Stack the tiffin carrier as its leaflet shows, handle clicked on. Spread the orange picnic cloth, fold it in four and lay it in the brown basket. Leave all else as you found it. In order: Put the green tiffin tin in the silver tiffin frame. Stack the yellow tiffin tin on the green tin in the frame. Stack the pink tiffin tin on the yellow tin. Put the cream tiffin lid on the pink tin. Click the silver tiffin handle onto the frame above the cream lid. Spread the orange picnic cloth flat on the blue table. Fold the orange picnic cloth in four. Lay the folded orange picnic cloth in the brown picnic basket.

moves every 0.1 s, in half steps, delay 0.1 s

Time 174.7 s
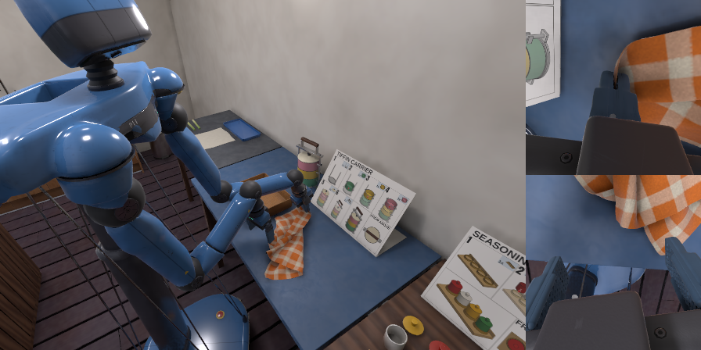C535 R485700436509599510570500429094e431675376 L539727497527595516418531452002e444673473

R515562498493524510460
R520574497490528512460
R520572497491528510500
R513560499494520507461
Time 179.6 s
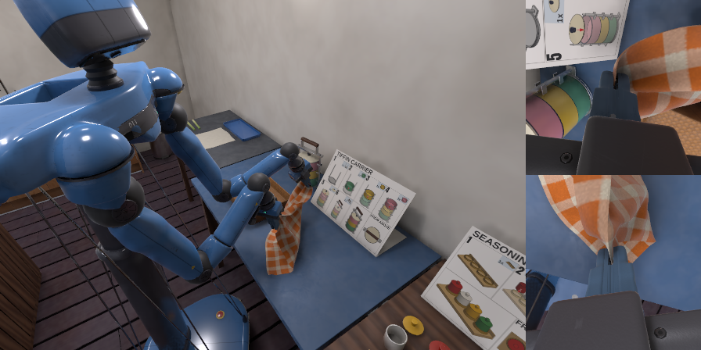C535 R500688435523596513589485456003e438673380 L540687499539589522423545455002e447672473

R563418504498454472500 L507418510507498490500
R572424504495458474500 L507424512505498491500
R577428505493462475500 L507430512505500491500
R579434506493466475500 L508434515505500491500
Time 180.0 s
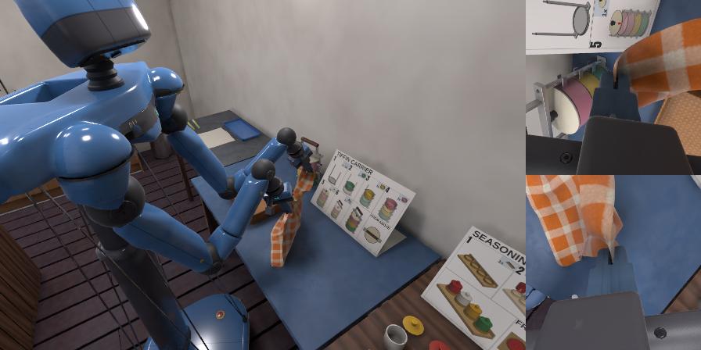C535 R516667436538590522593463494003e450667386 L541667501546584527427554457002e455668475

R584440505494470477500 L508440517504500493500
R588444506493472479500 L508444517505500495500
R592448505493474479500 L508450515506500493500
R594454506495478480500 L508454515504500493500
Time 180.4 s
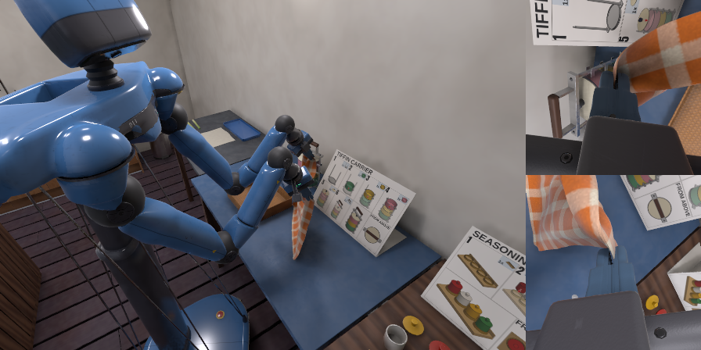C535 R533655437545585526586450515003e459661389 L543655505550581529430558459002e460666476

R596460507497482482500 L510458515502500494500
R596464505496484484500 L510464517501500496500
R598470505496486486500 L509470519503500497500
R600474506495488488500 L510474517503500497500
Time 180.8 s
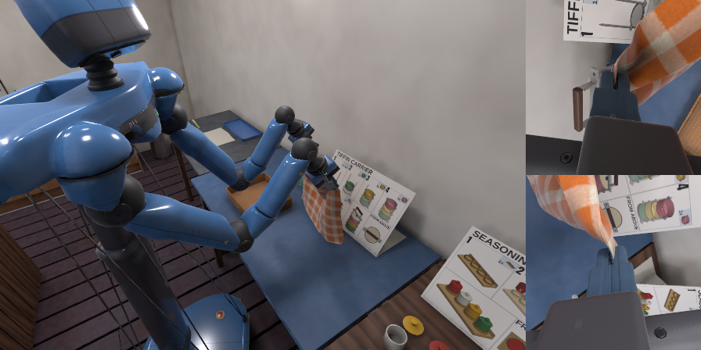C535 R558645438552580530574440531003e475648391 L545645509554578531432562460002e466661479

R600478508496490491500 L508478517
R600482508498492491500 L508482517501500496500
R592488505500496494500 L508488517
R580492504499498496500 L506492514
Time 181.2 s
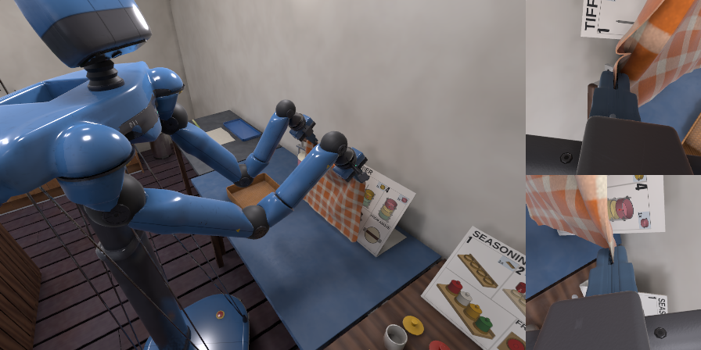C535 R577641439554578532568437538003e484638391 L547641512555577532434564461002e468660481

R560496502 L506494510
R542498499 L502496509
R522498496
R509498492 L496500507
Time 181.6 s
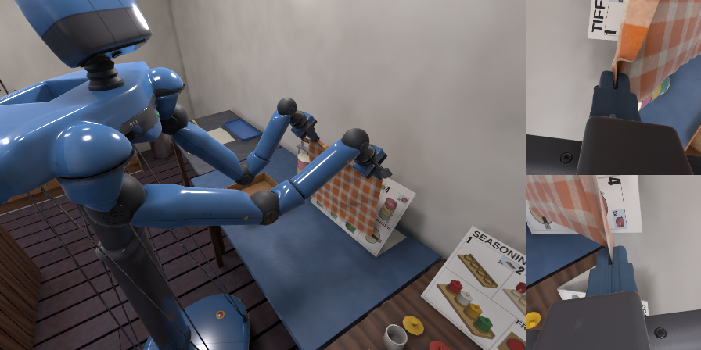C535 R591640440555577533566436539003e491626392 L549640514556577531434564461002e469658482

hold
hold
hold
hold
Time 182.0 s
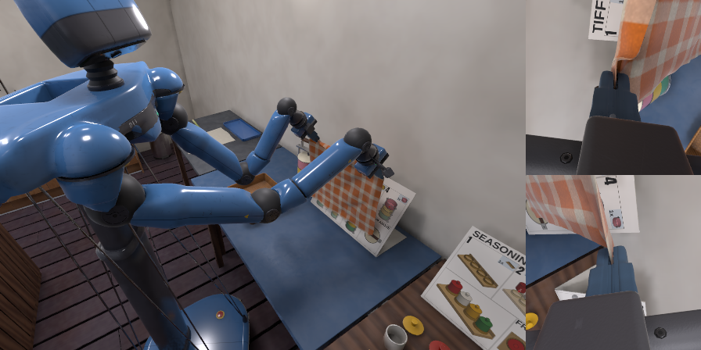C535 R592640440555577533566436539003e492625392 L549640514557576531434564461002e469658482

hold
hold
hold
hold
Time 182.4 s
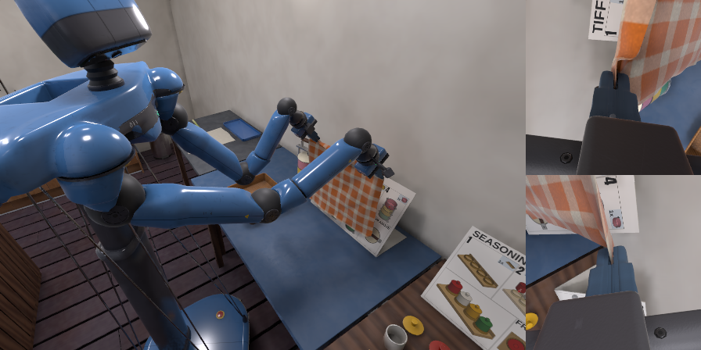C535 R592640440555577533566436539003e492625392 L549640514557577531434564461002e469658482

R484516485 L479514492
R462532479498502501500 L463530477501498502500
R443544467497502503500 L445540466501498504500
R429546457497502503500 L431544457500498506500
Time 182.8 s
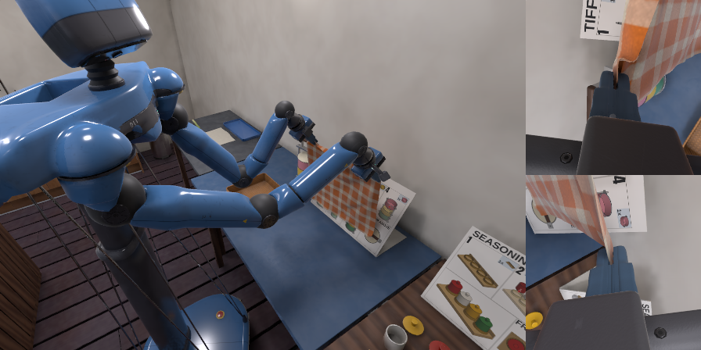C535 R588643439555577532566437539003e489631391 L546643511556577531434564461002e465662480

R422550453499502504500 L423546455498498506500
R422550453498502506500 L421548455498498506500
R424554453496502507500 L423552457498498506500
R428560454496500507500 L427558458498500506500
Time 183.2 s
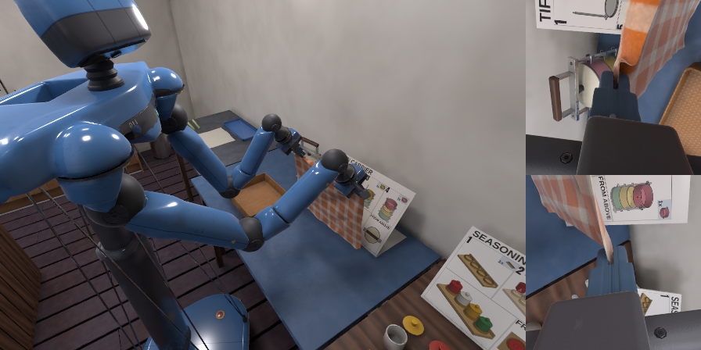C535 R570654428553579531568439540003e475652384 L528655500553579530432561460002e446672473

R433564458496500505500 L432562462498500506500
R435568459496502505500 L434566462496500505500
R437572459496502505500 L436570463496500505500
R436574461496502505500 L436572463498498506500
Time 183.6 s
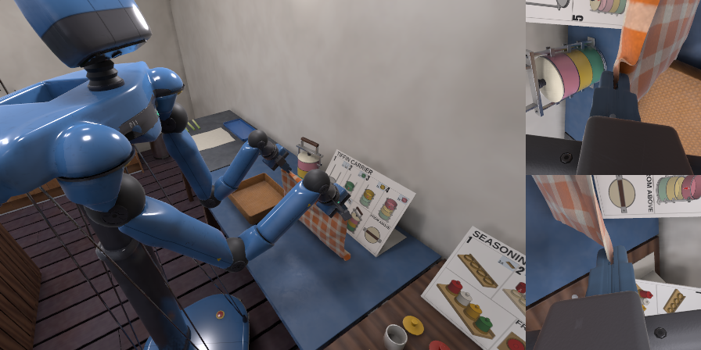C535 R557666421550582529570442541003e465661379 L515667493551581529430558459002e430677469

R438574462498502506500 L437572465498498506500
R438574462498500506500 L439572466
R438574462496500505500 L437572465497500503500
R438572462496502505500 L435570465496500505500
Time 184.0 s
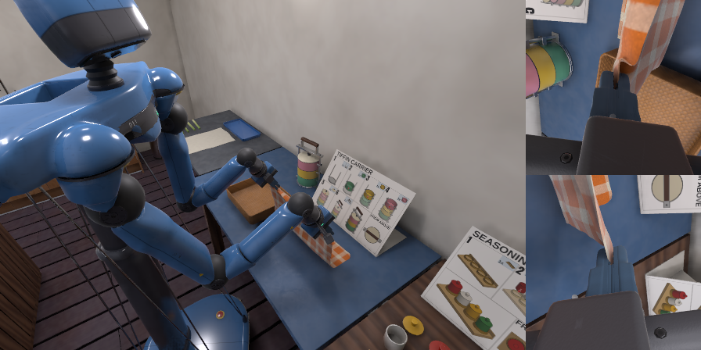C535 R543682413547584528572445542003e450670372 L502683485548583528428555458002e407678467

R436572461496502507500 L436570463498500508500
R436572461496502507500 L438570464498500508500
R436572461496502507500 L437570465496500507500
R436572461493500509500 L435572465495500509500
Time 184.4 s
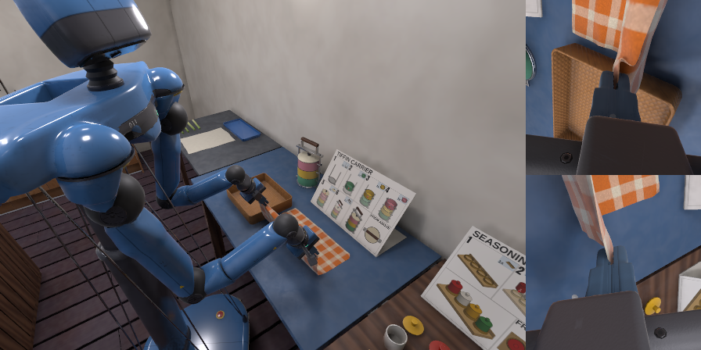C535 R528700404543587526575450543003e430677364 L487700476544586525426550456002e383672472

R436572461493500509500 L435572465495500509500
R436570461496502507500 L437570465496500507500
R436570461496502505500 L436570463496502507500
R436568461496500505500 L436568463
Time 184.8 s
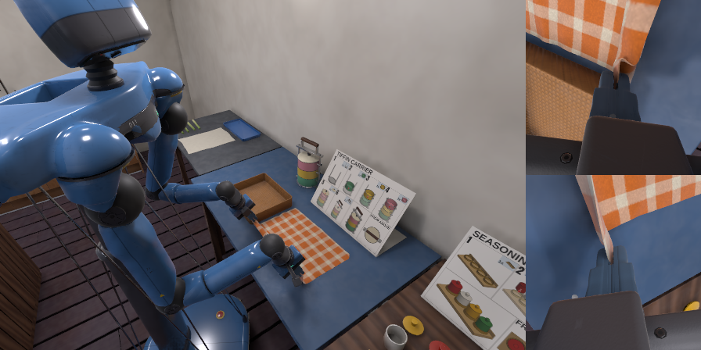C535 R516713397539589523577455545003e419678360 L475714469539589523423546455002e375668479

R440562464 L441562467499500504500
R449552469 L446552472
R462538474 L458538480
R474526482 L471526485
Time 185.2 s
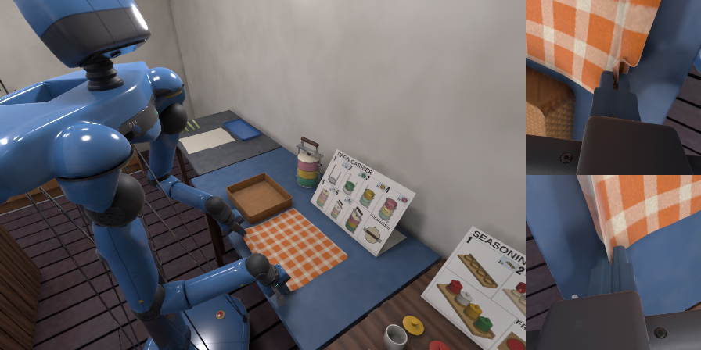C535 R503727390537590522578457546003e405677356 L462727462537590522422543455002e376664495

R486514492 L483514493
R495504496 L494506500499500502500
L498502501
hold
